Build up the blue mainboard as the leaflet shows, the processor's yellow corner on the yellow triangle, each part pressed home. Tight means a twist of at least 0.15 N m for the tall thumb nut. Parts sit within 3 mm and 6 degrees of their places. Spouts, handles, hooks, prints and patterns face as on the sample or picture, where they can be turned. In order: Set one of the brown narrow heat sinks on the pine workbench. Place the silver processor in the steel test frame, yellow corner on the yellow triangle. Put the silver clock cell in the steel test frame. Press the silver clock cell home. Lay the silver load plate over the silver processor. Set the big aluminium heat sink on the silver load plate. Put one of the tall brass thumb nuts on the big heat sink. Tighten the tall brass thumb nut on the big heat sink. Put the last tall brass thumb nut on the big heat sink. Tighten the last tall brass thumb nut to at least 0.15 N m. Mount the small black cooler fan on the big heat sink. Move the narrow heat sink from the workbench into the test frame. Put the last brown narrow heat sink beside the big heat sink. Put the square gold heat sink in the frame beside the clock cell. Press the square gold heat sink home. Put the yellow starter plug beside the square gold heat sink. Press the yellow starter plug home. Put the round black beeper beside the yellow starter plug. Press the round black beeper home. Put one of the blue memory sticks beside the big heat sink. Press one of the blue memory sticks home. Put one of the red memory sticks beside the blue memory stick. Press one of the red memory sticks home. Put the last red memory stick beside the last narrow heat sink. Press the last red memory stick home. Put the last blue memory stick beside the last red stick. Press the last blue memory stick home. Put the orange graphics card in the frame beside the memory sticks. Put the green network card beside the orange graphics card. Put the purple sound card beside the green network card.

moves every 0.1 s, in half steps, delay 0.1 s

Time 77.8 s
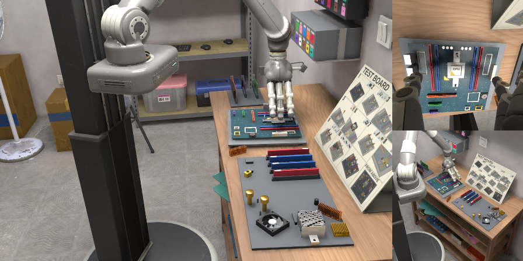C528 R567663596500600491493491401153t500409676i530624657m500590678r470625657e504520620

R497500442503518499500t500511500m500489500
R497498416503524499500t500509499m500490499e524496468
R497496400502528501500t500507499m500490499e528498461
R496496395502532501500t500507499m500489499e531496453
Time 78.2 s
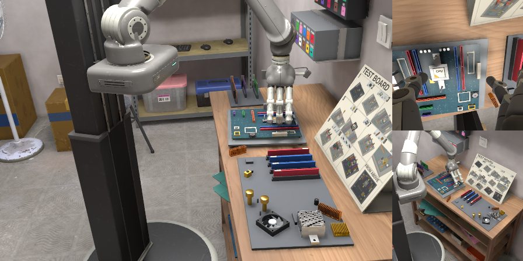C528 R566662581498600492477492403130t500422676i530624657m500575678r470625657e507519615

R496496395501532498500t500506500m500488500
R494496394501532498500t500507500m500487500
R494496394503532499500t500507500m500487501
R496496395503532499500t500508500m500488500
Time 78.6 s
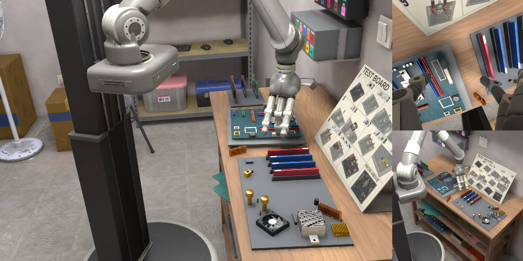C528 R565661558497600494454494412108t500429676i530624657m500560678r470625657e514519604

R496496395500532500500t500509500m500488500
R494496394500532500500t500509500m500489500
R494496394501532498500t500510500m500495500
R496496395501532498500t500510500m500496500
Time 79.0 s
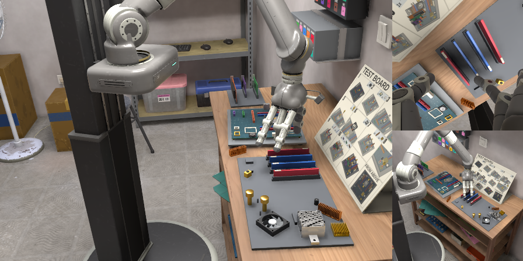C528 R564661534496600496433495426085t500438676i530624657m500546678r470625657e521521591

R494496394501530498500t500510500
R496496395501530498500t500509500
R496496395499532497500t500499500
R494496394499532497500t500501500i500497503m500495500r500498502
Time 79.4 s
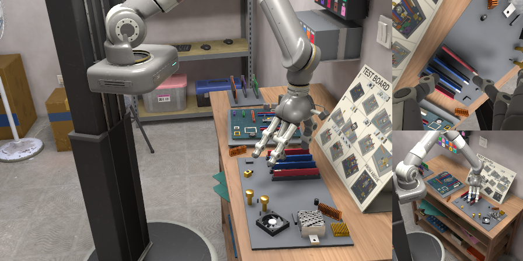C528 R563660510497600498417496444073t500448676i530624657m500544678r470625657e527525577

R494496394501532498500t500503500i500501500m500499500r500500499
R494496396501532498500
R496496395499532497500t500505500i500501499m500502500r500501499e515536439
R496496395499532497500t500505500
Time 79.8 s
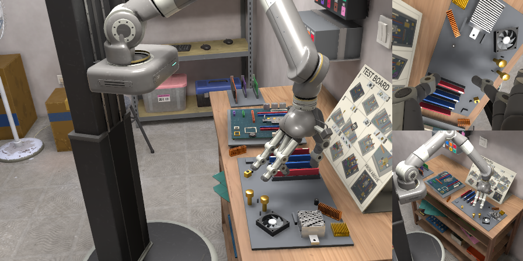C528 R562659487498600500406498467069t500450676i530624657m500542678r470621660e531531562

R494498396499530497500t500502499i500499500m500497499r500503497
R494498396499530497500t500503500i500501499m500501500r500503497
R494498401499530497500i500503497m500501500r500503497
R494502408499528497500t500501500r500505496
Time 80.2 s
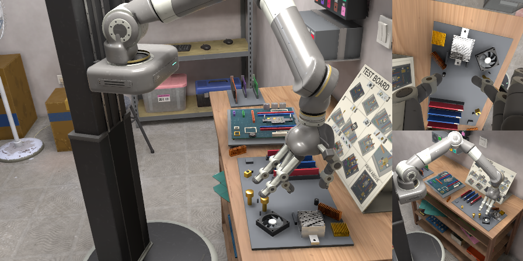C528 R560659463499600500400499491066t500453676i530621660m500542678r470621660e532540546

R496514430499520497500
R498524461498512499500r500503497
R499522486
R501510498
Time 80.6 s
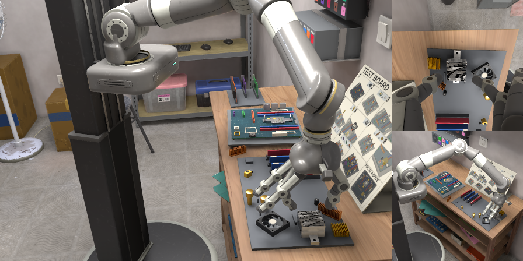C528 R560662450499600501400499504066t500454676i530622659m500543678r470625657e532548534

R500502500
hold
hold
R502510504501500498500
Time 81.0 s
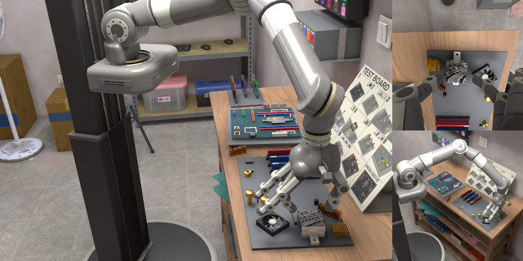C528 R559663450500600500400500504066t500454676i530622659m500543678r470625657e532549534

R502522504
R500534500
R500538500
R500532500
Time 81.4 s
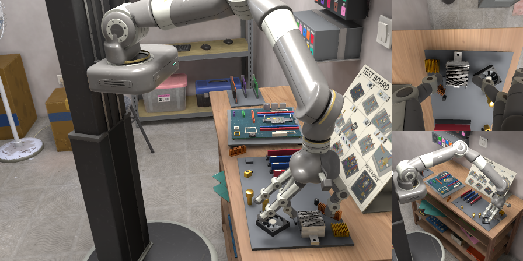C528 R560669450500600501400500504066t500454676i530622659m500543678r470625657e532552533

R500520500498500499500
hold
hold
R500500500
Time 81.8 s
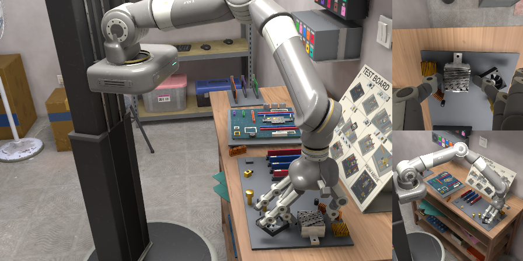C528 R560672451500600500400500504066t500454676i530622659m500543678r470625657e532555532

hold
Rt500504500i500503497m500496500
Rt500512500m500488500
Rt500507499i500501499m500489499r500498502
Rt500502500i500503497m500498500r500500501
Rt500506499i500503497m500492499r500499501
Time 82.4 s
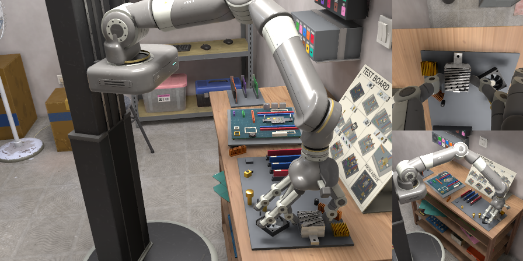C528 R560673451500600500400500504053t500460676i530621660m500536678r470625657e532555532

Rt500518496i500500499m500475493r500496503
Rt500528492i500497503m500460485r500493506
Rt500530490i500494505m500458482r500492506
R500496500t500531490i500494505m500457482r500494505
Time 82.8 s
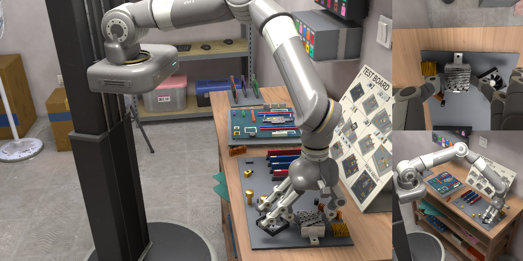C528 R560673451500600500400500504050t500462676i530617664m500534678r470616664e532555532

R500478500t500530490i500493505r500495503
R499460502i500494504r500498501
R500448519500494500500i500496503r500498501
R502446539500488500500i500495503r500494504
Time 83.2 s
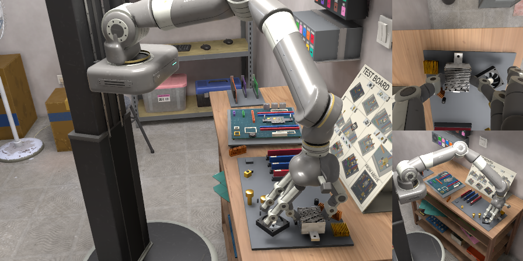C528 R560668451501600500400501504049t500462675i530610669m500535678r470609669e532552533

R504456563500482500500
R503472584500476500500i500498501r500494503e502452567
R505484596502470501500i500497501r500498501
R506490604501468503500i500497502r500499501
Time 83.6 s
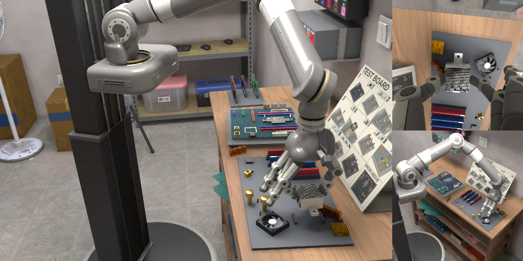C528 R560659464501600500400501491049t500462675i530605672m500535678r470604673e532540545

R504492605499468502500i500496502r500497502
R505494608502468501500i500495502r500498501
R505494608502468501500i500498501r500502498
R506494606502468501500i500497501r500502499
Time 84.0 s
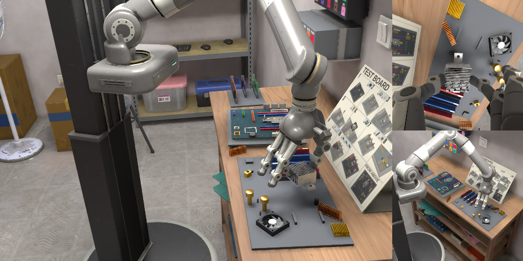C528 R562658487501600500406501466049t500462675i530601674m500535678r470601675e530530560

R506494606502468501500i500496502r500499500
R504494605500468500500i500497501
R503494607500468500500i500497501r500498501
R503494607502468501500i500497501r500497501
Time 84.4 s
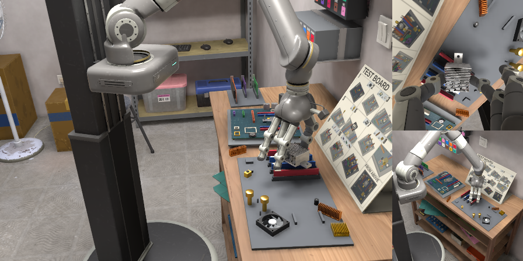C528 R563657511501600500418501443049t500462675i530597675m500535678r470601674e525521574

R506494606501468503500
R506494606499468502500e473484561
R505494608500468500500r500497501e471484557
R503494607502468501500e470484550
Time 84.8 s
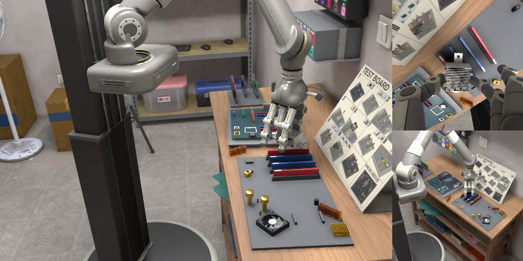C528 R564655538500600499437500422049t500462675i530594676m500535678r470597675e517515591

R506494604502468501500
R506494604502468501500
R505494608500468500500
R505494608500468500500
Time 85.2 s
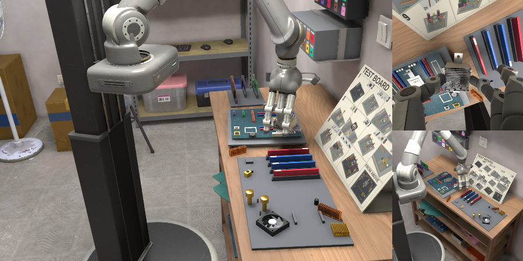C528 R565654559500600500455500410049t500462675i530594676m500535678r470595676e512512598

R504494605502468501500
R505496601503468499500
R504500594501470498500
R504506582500476500500
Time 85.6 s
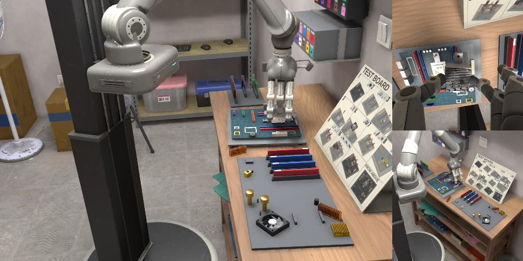C528 R566654583500600500479500402049t500462675i530594676m500535678r470595676e505511608

R502518555502484501500
R502528524
R500520504501498498500
hold
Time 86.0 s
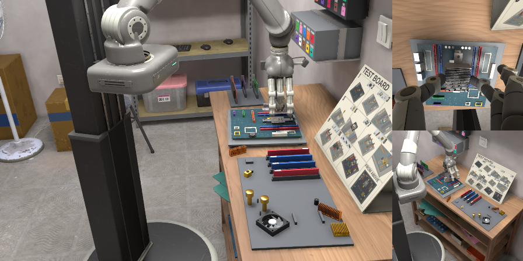C528 R567658596500600500492500400049t500462675i530594676m500535678r470595676e504514613

R498498499500500500500
R501498498
hold
hold
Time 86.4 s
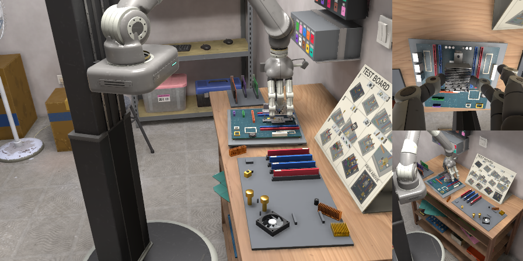C528 R567658596500600500493500400049t500462675i530594676m500535678r470595676e505514613

hold
R498506499
R497516501
R499520502
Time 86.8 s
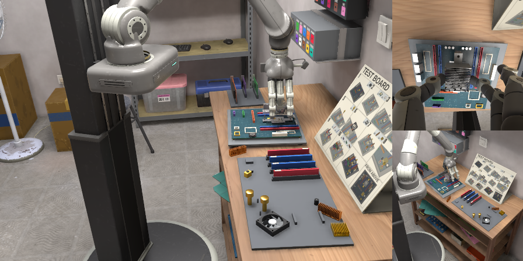C528 R567659596500600500493500400049t500462675i530594676m500535678r470595676e505515613

R500520500
R500520500
R500518500
R500514500
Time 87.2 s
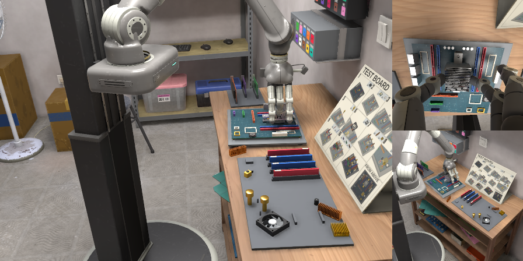C528 R567664596500600500493500400049t500462675i530594676m500535678r470595676e508517613

R500510500
hold
hold
hold
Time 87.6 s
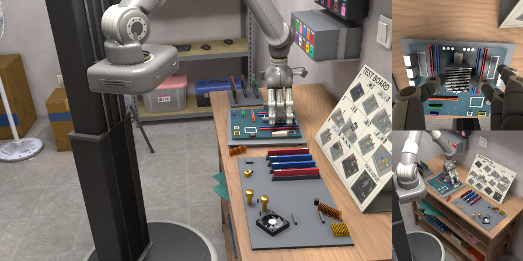C528 R567666596500600500493500400049t500462675i530594676m500535678r470595676e509519613

R500502500t500515496m500476493
Rt500501500m500499500
R498502499500498500500t500498500m500501500
Rt500497500m500502500
R501502498500500500500t500497500m500503500
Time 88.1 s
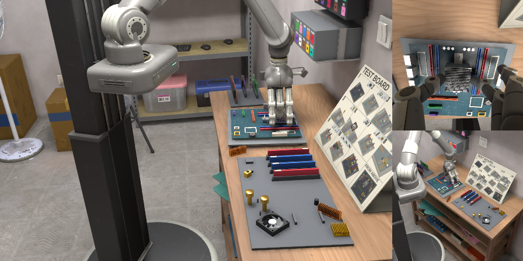C528 R567666596500600500493500400054t500460676i530594676m500537678r470595676e509519613

R501500498t500494500i500509496m500507500r500508496
Rt500493500i500517491r500518490
Rt500496500i500520488m500504500r500520488
Ri500516489r500518488
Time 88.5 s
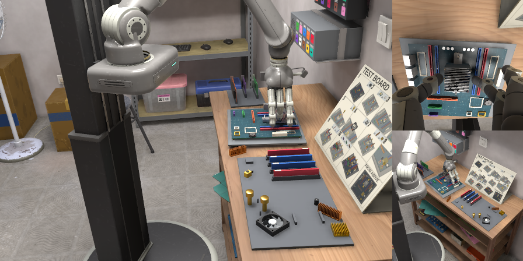C528 R567666596500600500493500400065t500455675i530606671m500543678r470607670e509519613

Ri500514489r500513490
R500492500i500510492r500509493
R500478500i500507495
R499468502i500504497
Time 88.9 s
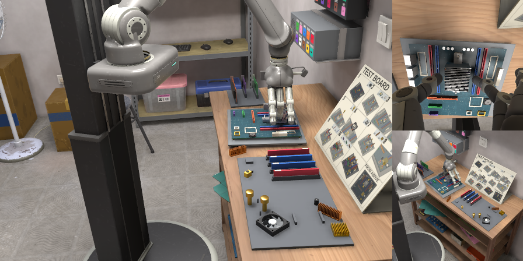C528 R567665596500600500493500400066t500454675i530622659m500543678r470623658e509519613

R497468501r500501499
R498478499
R500490500
hold
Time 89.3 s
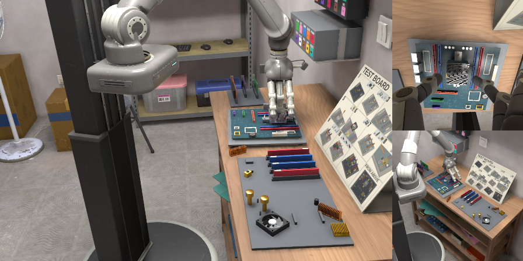C528 R567659596500600500493500400066t500454675i530625657m500543678r470624657e505515613

hold
R497486489500492500500t500508500m500492500
R492472474500482500500t500512500m500488500
R482472452500468500500t500512500m500488500e494468464
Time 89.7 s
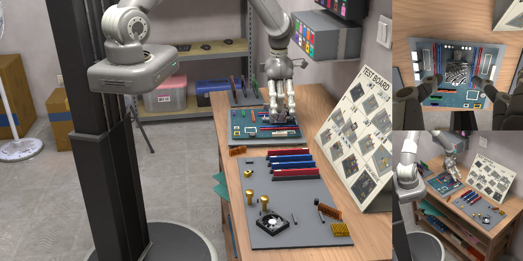C528 R566657594500600500498500400060t500457676i530625657m500540678r470625657e505514612

R476482432500452500500t500511500m500495500e501466447
R473492416500440500500t500507499i500498502m500490498r500498502
R469498407500434500500t500502500i500500499m500497500r500500499
R466500405500432500500t500505499i500499501m500491498r500499501
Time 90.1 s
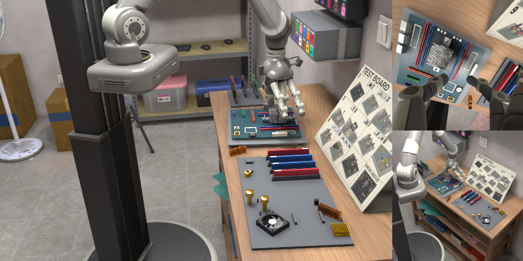C528 R560654576501600500543500410036t500469675i530624658m500527677r470624658e506504595

R466500405499432502500t500516495i500495504m500478492r500495504
R466500405499432502500t500503499i500501500m500495499r500501500
R466502405500432500500t500498502m500507503
R466502405500432500500t500493503i500503497
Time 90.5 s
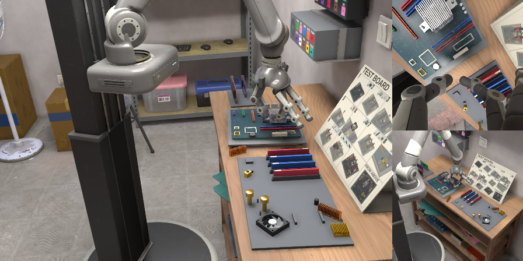C528 R553654557501600500579500439017t500476673i530622659m500516674r470623659e506501580

R466500405499432502500
R468500406499432502500
R468502406500432500500
R467502403500432500500
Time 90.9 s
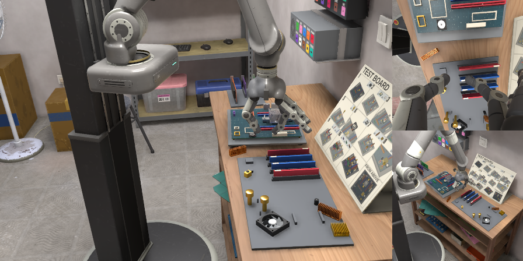C528 R546654536500600500599500488033t500471676i530624657m500527678r470624657e505498560

R467502403500432500500
R468502406499432502500
R466502405499432502500
R466502405500432500500
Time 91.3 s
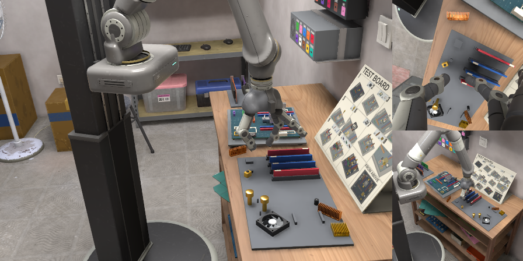C528 R538655512500600500589500546034t500471676i530624657m500527678r470624657e498499536

R467500403500432500500e466508433
R467500408500434500500
R469504412498436499500
R470508417498440499500
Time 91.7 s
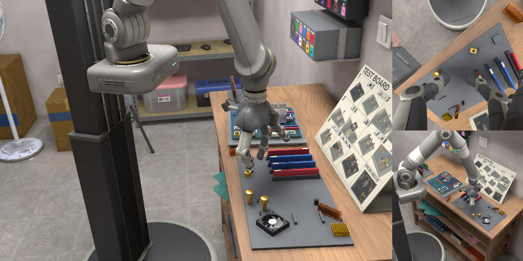C528 R531655494500600500559500581034t500471676i530624657m500527678r470624657e492500524

R474512426500448500500
R484520453500466500500
R493526477500484500500
R499518495498494499500
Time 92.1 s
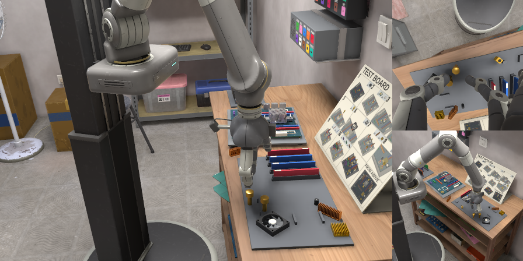C528 R526659480500600501529499596034t500471676i530624657m500527678r470624657e485505512

hold
hold
hold
R498512499
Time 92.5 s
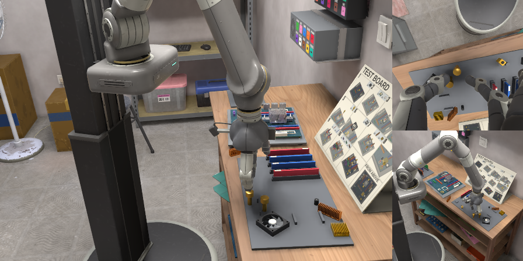C528 R526660480501600500527500596034t500471676i530624657m500527678r470624657e486506510

R497524501501502503500
R497536501
R500540500
R500532500
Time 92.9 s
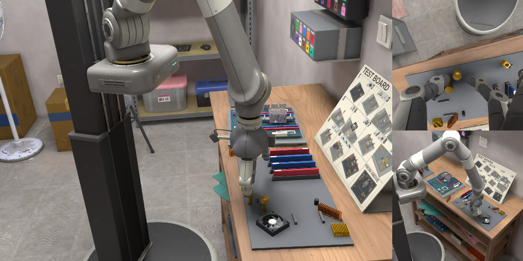C528 R526667480499600500528500596034t500471676i530624657m500527678r470624657e488510509

R500520500
R500510500
hold
hold
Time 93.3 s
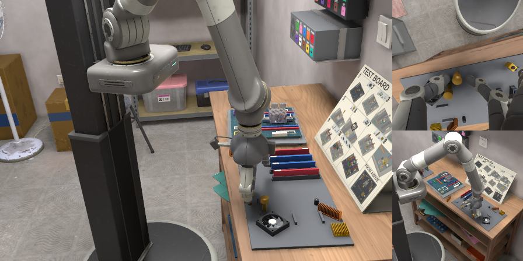C528 R526671480499600500528500596034t500471676i530624657m500527678r470624657e491513507

hold
Rt500508500m500491500
Rt500512500m500488500
Rt500512500m500488500
Rt500505499i500499501m500494498r500499501
Rt500508496i500496504m500486493r500495504
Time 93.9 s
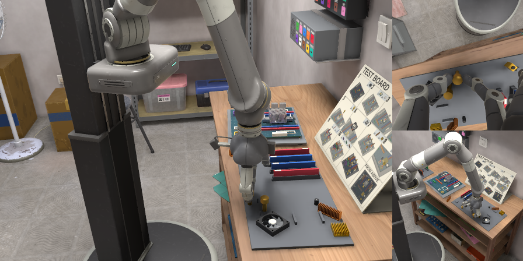C528 R526670480499600500528500596019t500478677i530624657m500520679r470624657e491513507

Rt500513494i500493506m500477489r500493506
R500490500t500514494i500492506m500477490r500493506
R502472501t500515494i500492506m500477490r500492506
R504462516500498500500i500492506r500492506
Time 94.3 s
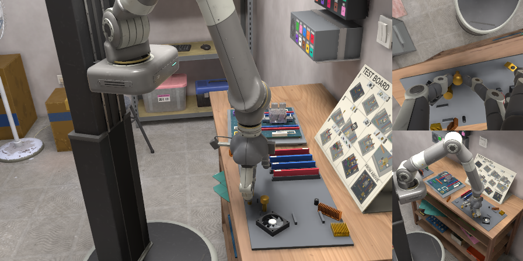C528 R526670480499600500528500596017t500479675i530618662m500519678r470619662e490513507

R511466544500494500500i500492505r500492506
R519476570500492500500i500492505r500492505
R521484585500490500500i500492505r500493504
R522486592502490501500i500492505r500497502
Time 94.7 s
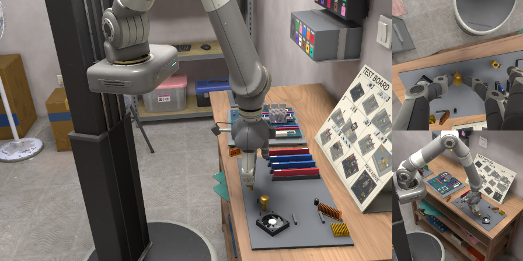C528 R529662491500600500524500597017t500479675i530608669m500519678r470607670e491505516

R523488598502490501500i500492505r500495503
R524490600502488501500i500491504r500495503
R525490602502488501500r500497501e525484559
R525490599502488501500i500495502r500499500
